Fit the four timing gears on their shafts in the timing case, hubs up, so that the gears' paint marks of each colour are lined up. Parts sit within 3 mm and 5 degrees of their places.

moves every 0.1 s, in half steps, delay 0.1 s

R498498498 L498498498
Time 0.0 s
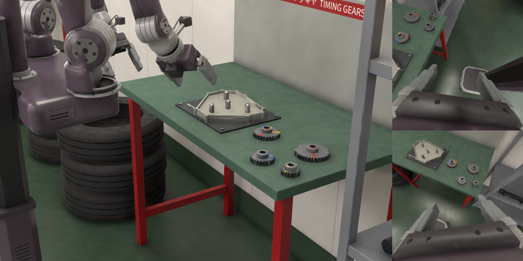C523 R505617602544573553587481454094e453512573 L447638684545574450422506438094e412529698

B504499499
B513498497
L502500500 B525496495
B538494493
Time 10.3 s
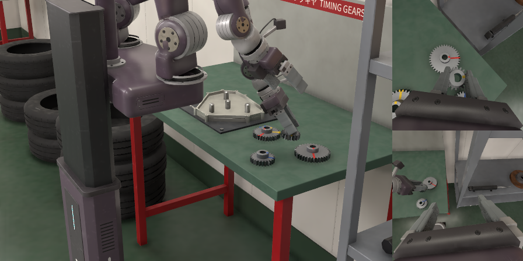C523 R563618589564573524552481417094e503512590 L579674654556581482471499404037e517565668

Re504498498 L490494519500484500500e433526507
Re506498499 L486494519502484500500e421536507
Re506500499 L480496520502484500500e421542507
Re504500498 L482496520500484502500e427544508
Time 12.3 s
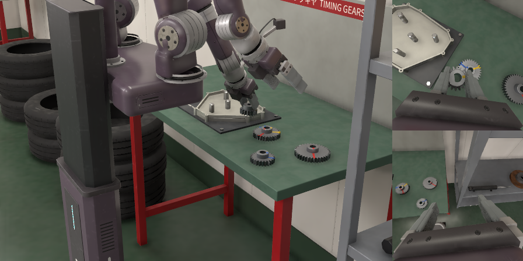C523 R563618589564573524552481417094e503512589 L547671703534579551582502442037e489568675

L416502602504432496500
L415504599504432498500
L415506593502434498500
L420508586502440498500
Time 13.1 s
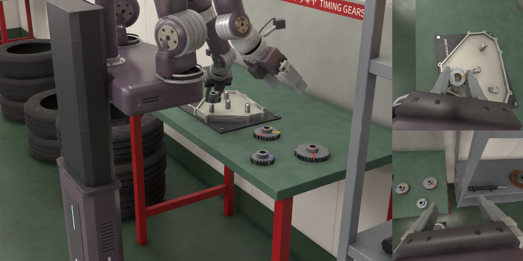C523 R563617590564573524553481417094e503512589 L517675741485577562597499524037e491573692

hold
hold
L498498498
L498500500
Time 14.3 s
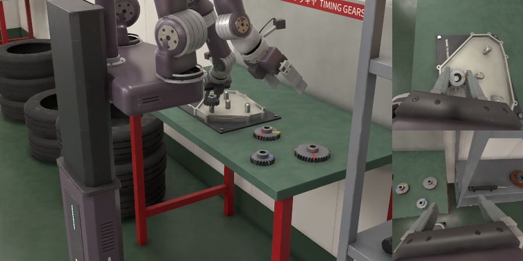C523 R563618589564573524552481417094e503512589 L516680744483577562596499528037e493576695

L498510498e504508502
L498508498500502500500
L498508498
L498508498
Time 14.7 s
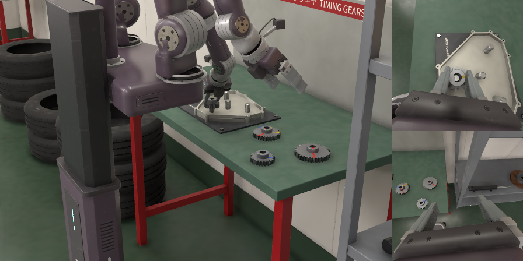C523 R563618590564573524552481417094e503512589 L516682744484577562596499527037e494579695

L498508498
L498508498
L498508498
L498508498
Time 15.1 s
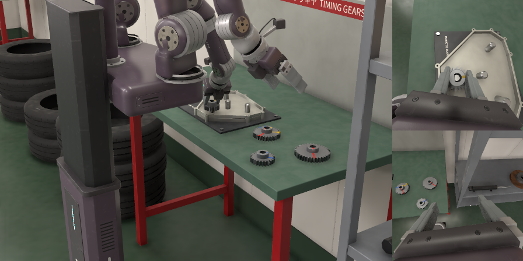C523 R563618590564573524552481417094e503512589 L516685744484577562596499527037e494581695

L498508498
L498508498
L498508498
hold
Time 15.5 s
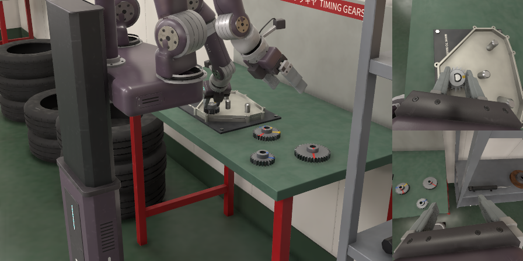C523 R563618590564573524552481417094e503512589 L516687744484577562596499527037e495582695

hold
hold
L498498500500500500500
hold
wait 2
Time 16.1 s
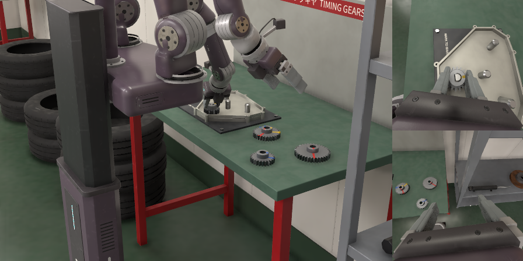C523 R563618589564573524552481417094e503512589 L516687744484577562596498527037e495583695

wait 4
L498498500500500500522
hold
hold
hold
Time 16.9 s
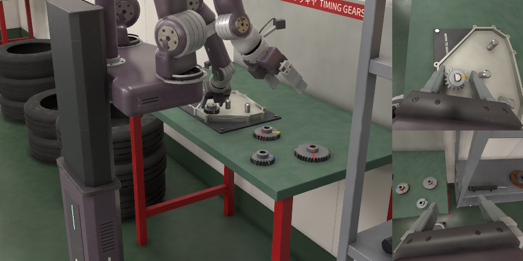C523 R563618589564573524552481417094e503512589 L516687744484577562596498527059e495583695

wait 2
L502478496
L511458487500502500500
L534456465498506500500
L556466444498510500500
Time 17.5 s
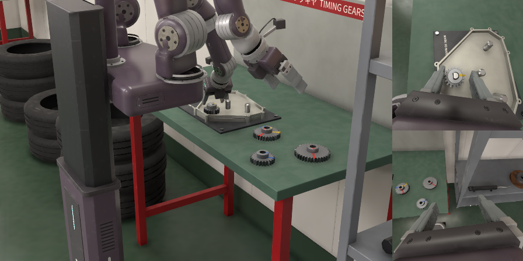C523 R563618590564573524552481417094e503512589 L518682742485577562597498526059e495579694

L577480426498512500500
L588494417496512500500
L590506413494512499500
L590510415494510499500
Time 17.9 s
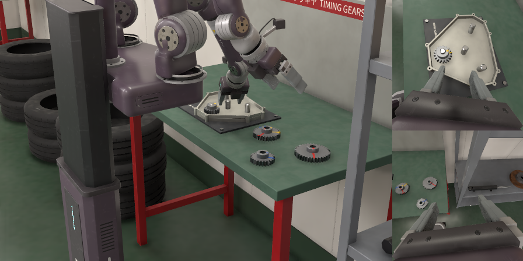C523 R563618589564573524552481417094e503512589 L537679724491578562599499516059e503578683

L588514415496508500500
L586518415496506500500
L577522424494504499500
L567524437494504499500
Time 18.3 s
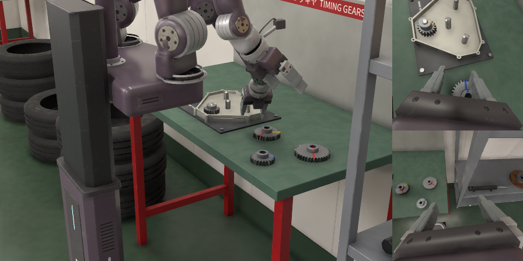C523 R563618589564573524552481417094e503512589 L556682706493580560599500512059e512587673

L549526457496504500500
L531526475
L513516487
hold
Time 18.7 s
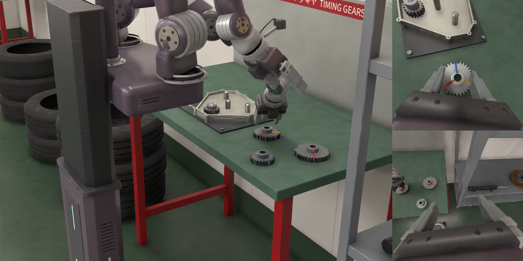C523 R563618589564573524552481417094e503512589 L563687700493581559599501511059e515596670

hold
hold
L500502502
L500506504
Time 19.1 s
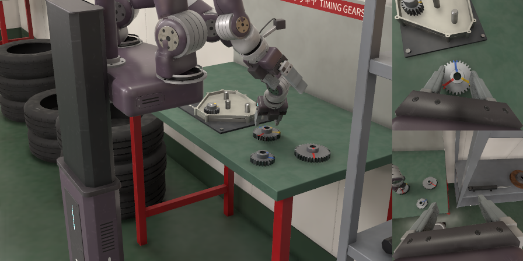C523 R563618589564573524552481417094e503512589 L563687699494581559599500511059e515596670

L497508506
L497510506
L500510504498502500500
L498510504
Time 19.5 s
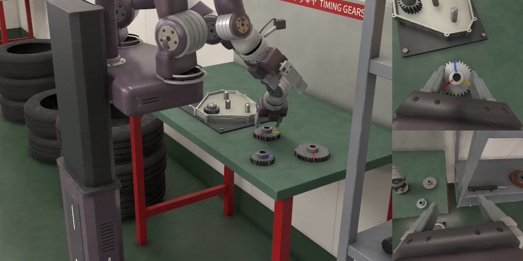C523 R563618589564573524552481417094e503512589 L564689700494581558599500511059e515598670

L498508502
L498508502500500498500
L498510502500500498488
L498508502
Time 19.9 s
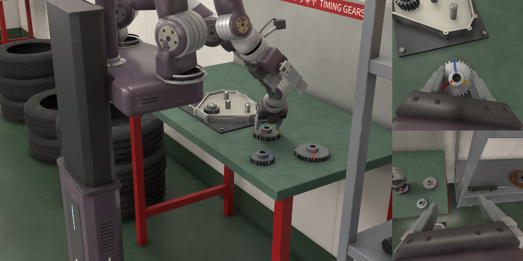C523 R563618589564573524552481417094e503512589 L564692701494581558599500510059e515600671

hold
hold
L498498500500500500460
L498500500500500500460
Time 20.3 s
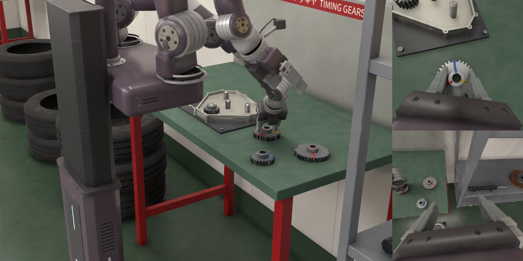C523 R563618589564573524552481417094e503512589 L564693701494581558599500510036e515601671

L498498500500500500490
L498498500500500500490
L498498500500500500490
hold
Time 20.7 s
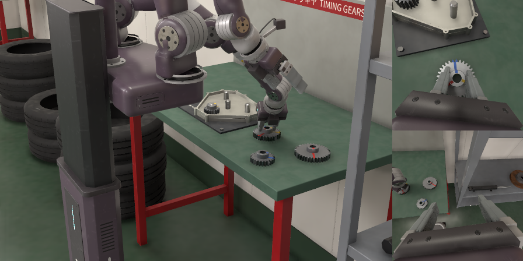C523 R563618589564573524552481417094e503512589 L564693701494581558599500510037e515601671

hold
L498474502500504500500
L498450504500510500500
L503434508500528498500
L499434510500548498500
L494440517500560502500e458422516
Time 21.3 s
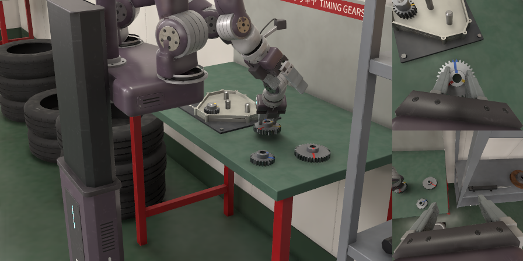C523 R564618589564573524553481417094e503512589 L564686702501581558600499500037e513591671

L487450525500562504500
L484460534497562506500
L480466538495564508500
L475472544495564508500
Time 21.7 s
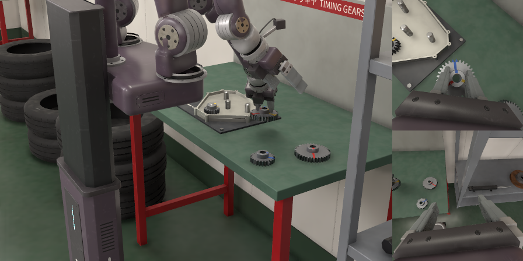C523 R563618589564573524553481417094e503512589 L562676707525582551589501455037e503576676

L471478547493564505500
L469480549494564503500
L466484551494564501500
L462488552496564502500
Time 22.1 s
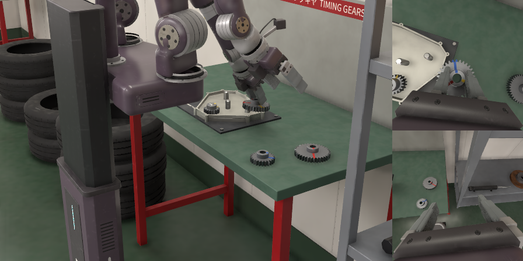C523 R563618589564573524553481417094e503512589 L556672718544586527552500415037e489567692

L464490552496564498500e459506560
L466490553499564494500e473506565
L466492555501564490500e488504575
L468492553503564490500e495506580
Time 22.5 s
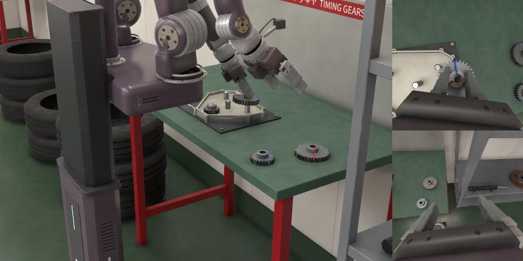C523 R563618589564573524553481417094e503512589 L549671728551586504512498401037e483568702

L466496551505564490500e495516578
L465498548503564492500e496524572
L465500544503562494500e497532568
L465502540500558496500
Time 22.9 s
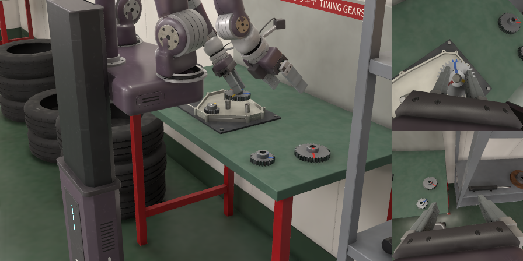C523 R563618590564573524553481417094e503512589 L542671739553582479463500407037e482571718

L470506537498550496500
L474512531500534498500e505536545
L481516524500518498500e504524535
L491508513e504512521
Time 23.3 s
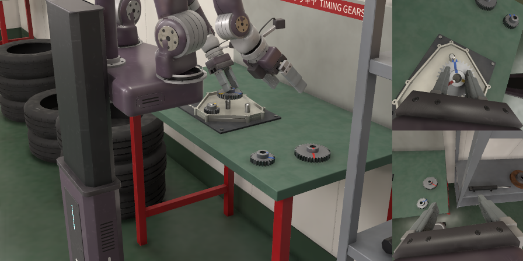C523 R563617590564573524553481417094e503512589 L535674747543582461432500427037e482579729

hold
hold
hold
hold
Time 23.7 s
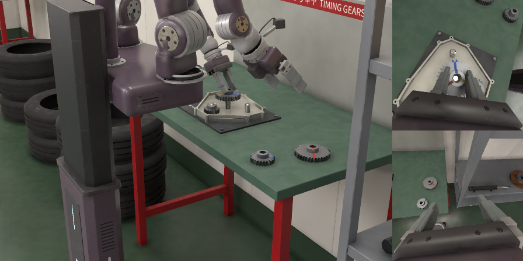C523 R563617590564573524552481417094e502512590 L534676749542581460430500428037e482580732

hold
L500494498
hold
L500492498
hold
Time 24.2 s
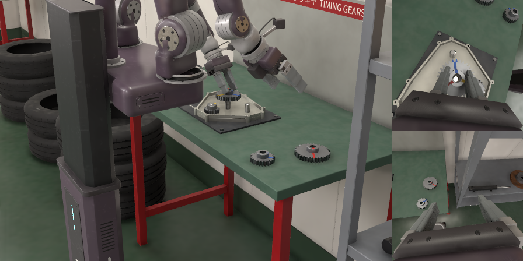C523 R563617590564573524552481417094e502512590 L534676749542581460430500428037e483580732

hold
hold
L498496500
L496500500500500498500
L494504499
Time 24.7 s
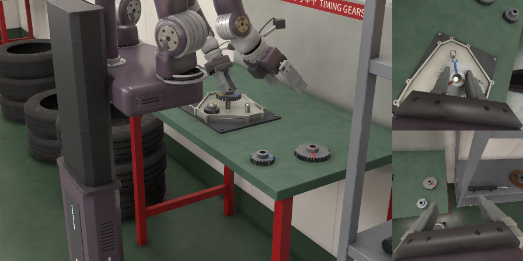C523 R563617590564573524552481417094e502512590 L535676749542581460430500428037e483581732

L494506499
L496506500
L498504498502500498500e503502506
L498504498e505500507
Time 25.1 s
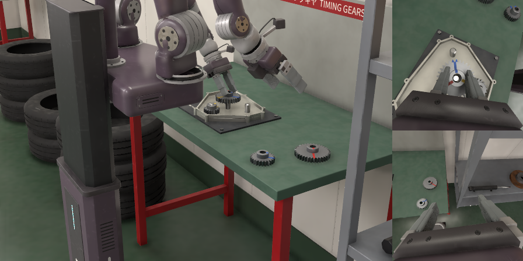C523 R563617590564573524552481417094e503512590 L534679749543581460430501428037e483583733

L496504498500500500500e505504507
L498506498e504508504
L498506498e504508504
L498506500e504506504
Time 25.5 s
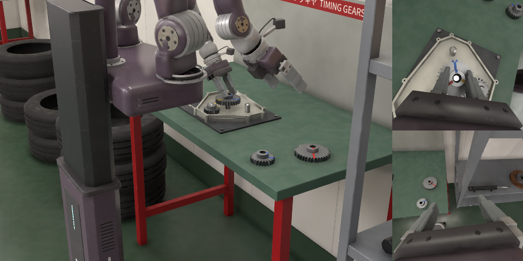C523 R563617590564573524552481417094e503512589 L534681749543581460430501428037e483584733

L498504500e504506504
L498504498e504506504
L498504498e504506504
L498504498e504508504
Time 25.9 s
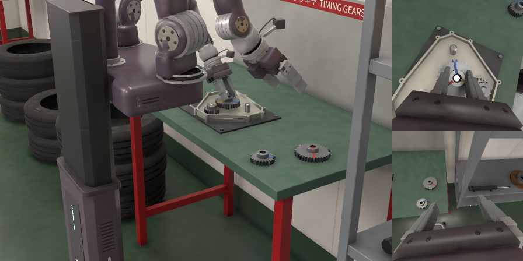C523 R563617590564573524552481417094e502512590 L534684749543581460430502428037e484586734

L498506498e502508502
L498504500e502508502
L498504498
L498502498
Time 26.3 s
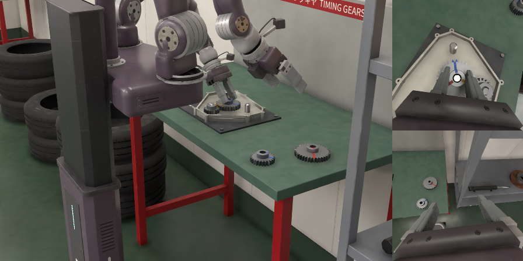C523 R563617590564573524552481417094e502512590 L534686749543581460430502428037e484588735

L498500498
hold
hold
hold
L498498498500500500522
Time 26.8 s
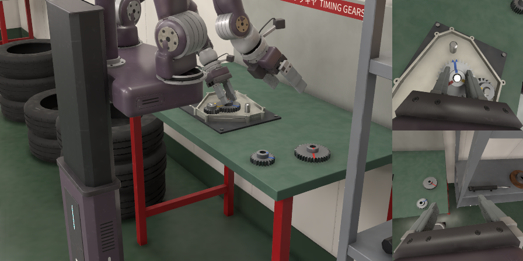C523 R563617590564573524552481417094e502512590 L534687749543581460430502428037e484588735

hold
hold
L498500498
hold
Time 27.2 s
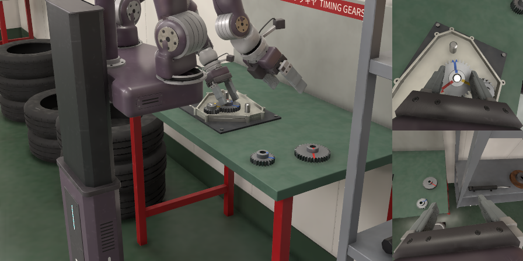C523 R563617590564573524552481417094e502512590 L534687749543581460430502428059e484588735

hold
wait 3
L496498498
hold
hold
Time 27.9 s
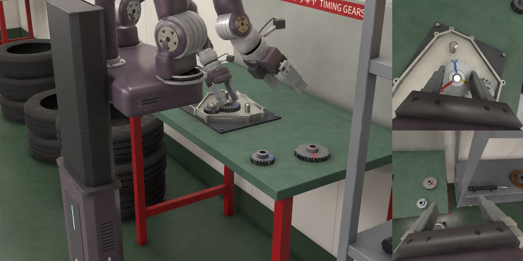C523 R563617590564573524552481417094e502512590 L534687749543581460430502428059e484588735

L501474492
L502450478500502500500
L510444443500504498500
L518452407498504498500
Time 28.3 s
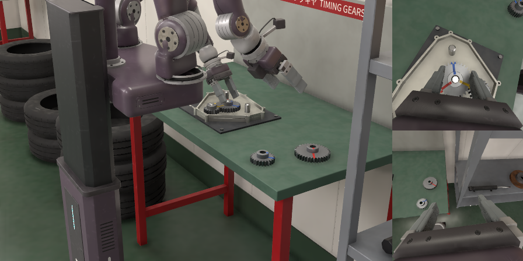C523 R563617590564573524552481417094e502512590 L534681746543581460430502429059e485579732

L525468382496506498500
L528484368496508498500
L527496364496512498500
L527502364496514498500
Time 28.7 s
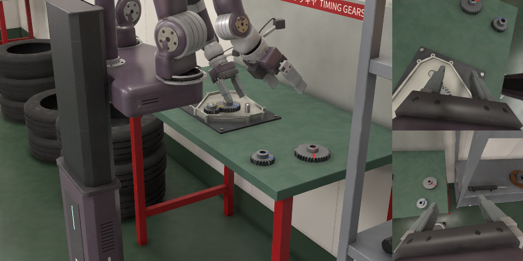C523 R563617589564573524552481417094e502512590 L540676724543580458427502431059e489572722

L525504364496514498500
L525506364496516500500
L525510362496518500500
L527512364496518498500
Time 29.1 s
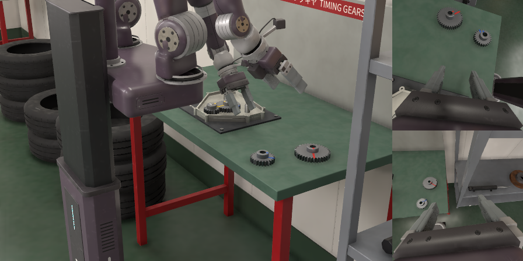C523 R563617589564573524552481417094e502512590 L546677696538579452421501439059e496570707

L527514366494518497500
L524518370496518500500
L523522380496516500500
L520524392496516498500
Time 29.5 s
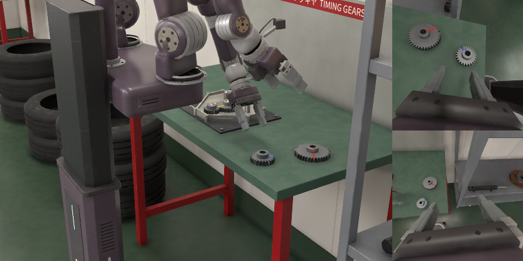C523 R563618589564573524552481417094e502512590 L552681664531578445413500452059e505576688

L515524419498514498500
L508522449498510500500
L503514476
hold
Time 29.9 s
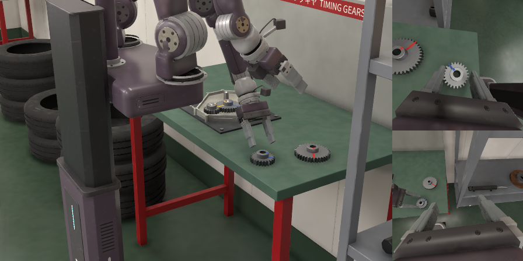C523 R563618589564573524552481417094e502512590 L555686649526577442409500459059e508581681

L498498500500500498500
hold
hold
hold
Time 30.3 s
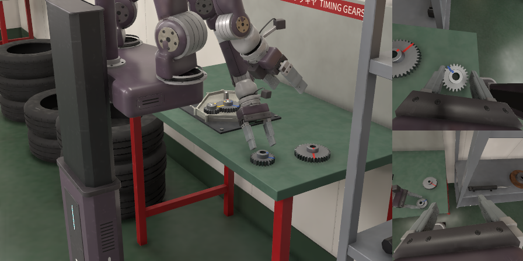C523 R563618589564573524552481417094e502512590 L556687648526577442409500460059e508582680

hold
L500500504
hold
hold
L498498502
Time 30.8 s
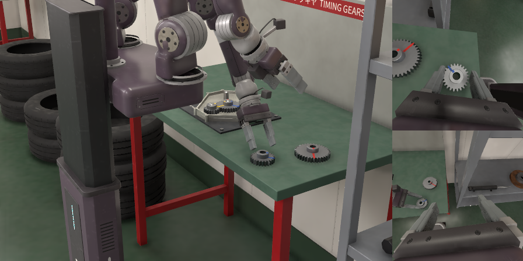C523 R563618589564573524552481417094e502512590 L556687649526577442409500460059e508582681

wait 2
L498500500
L498506498
L500508496
L500508496
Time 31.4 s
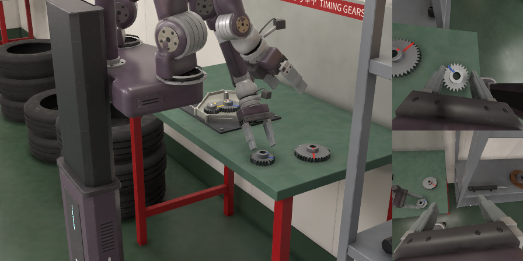C523 R563618589564573524552481417094e502512590 L556688648526577441409500460059e508583680

L500508496
L498510498
L498510500
L498510500
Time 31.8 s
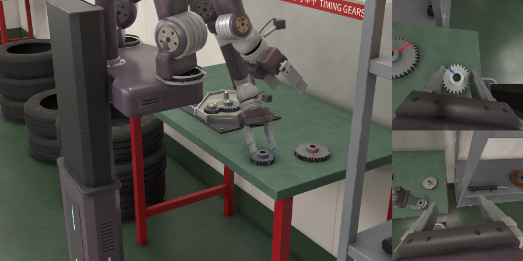C523 R563618589564573524552481417094e502512590 L556690648526577441409500460059e509585680

L498510500
L498508500500500500488
L498504500
L498502500
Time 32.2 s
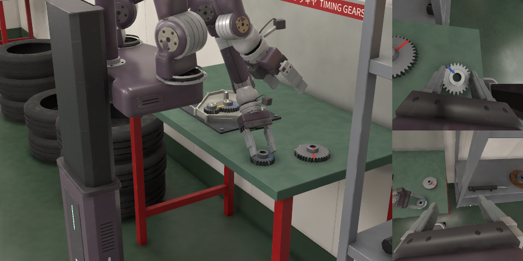C523 R563618589564573524552481417094e502512590 L556692647526577441408500460047e509587680

hold
hold
L500498500498500500460
L500498500498500500460
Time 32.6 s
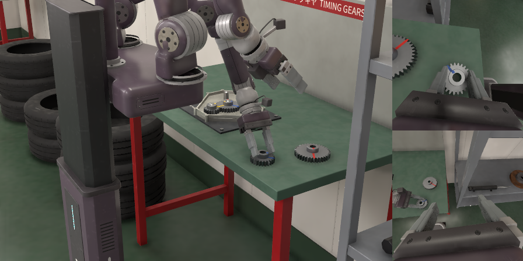C523 R563618589564573524552481417094e502512590 L556693647526577441408500460047e509587680

L498498502500500500490
L498498502500500500490
L498498502500500500490
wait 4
L498472502500498500500
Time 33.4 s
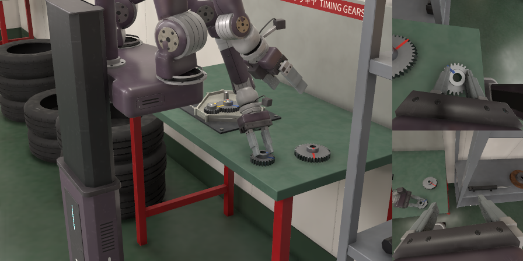C523 R563618589564573524552481417094e502512590 L556693647526577441408500460037e509588680

L499444508500494500500
L503420530500476502500
L502414557500456504500
L502430577501442506500
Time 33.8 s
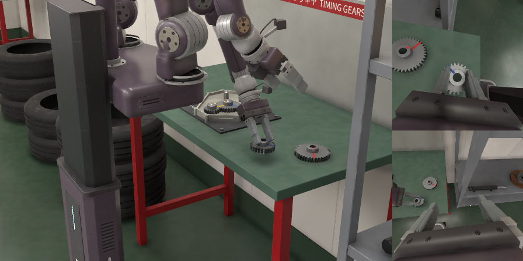C523 R563618589564573524553481417094e502512590 L557679654535577447417499444037e504573682

L500456589503434508500
L498474590505432513500
L498482588504434515500
L499488584504434515500
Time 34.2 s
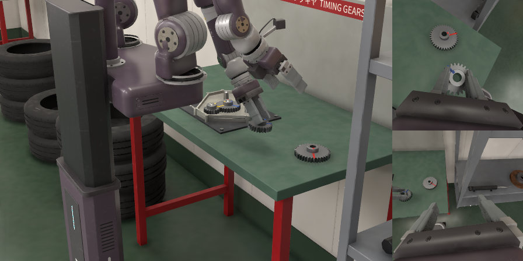C523 R563618589564573524553481417094e502512590 L557672672548582470452495412037e497564685

L497490580506432515500
L496492576509432513500
L494492572509434509500
L494492556506448505500
